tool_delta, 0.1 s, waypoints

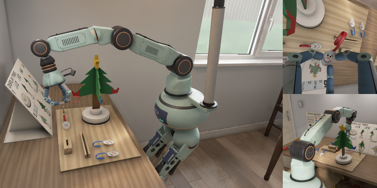R -315 436 859, 35 93 -10, 3 -12 -99, 33, tips 0 -26 132, 20 12 132, -20 12 132. Base. Camera 1372, 4 39 92, 100 -9 0

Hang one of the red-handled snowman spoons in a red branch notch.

R484442454461521524486t500503499i496498498m506496496 B500501500
